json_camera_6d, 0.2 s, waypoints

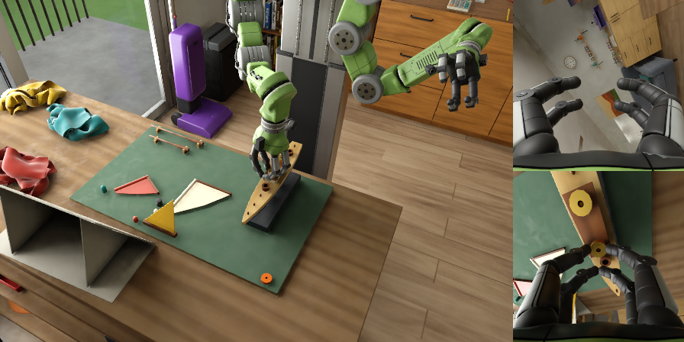R 32 3 1128, -6 75 65, 71 49 -50, 18, tips 18 -17 147, 18 17 147, -18 7 143, -18 -6 143. L 440 -175 912, -45 68 -58, 47 73 49, 46, tips 18 31 131, 18 -31 131, -18 -31 131, -18 31 131. Base. Camera 935, 1 -72 -69
{"right": {"position": [0.032, 0.003, 1.128], "rotation": [0.701, -0.435, 0.565, 0.711, 0.491, -0.504], "gripper": 0.018, "thumb": [0.018, -0.017, 0.147], "index": [0.018, 0.017, 0.147], "middle": [-0.018, 0.007, 0.143], "ring": [-0.018, -0.006, 0.143]}, "left": {"position": [0.440, -0.175, 0.912], "rotation": [-0.756, 0.051, 0.652, 0.471, 0.735, 0.488], "gripper": 0.046, "thumb": [0.018, 0.031, 0.131], "index": [0.018, -0.031, 0.131], "middle": [-0.018, -0.031, 0.131], "ring": [-0.018, 0.031, 0.131]}, "base": [0.000, 0.000, 0.000]}

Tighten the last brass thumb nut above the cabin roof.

{"right": {"position": [0.028, 0.000, 1.131], "rotation": [0.886, -0.256, 0.388, 0.458, 0.614, -0.642], "gripper": 0.003, "thumb": [0.018, -0.007, 0.143], "index": [0.017, 0.002, 0.142], "middle": [-0.018, 0.004, 0.142], "ring": [-0.018, -0.003, 0.142]}, "left": {"position": [0.440, -0.175, 0.912], "rotation": [-0.757, 0.050, 0.652, 0.470, 0.735, 0.489], "gripper": 0.046, "thumb": [0.018, 0.031, 0.131], "index": [0.018, -0.031, 0.131], "middle": [-0.018, -0.030, 0.131], "ring": [-0.018, 0.031, 0.131]}, "base": [0.000, 0.000, 0.000]}
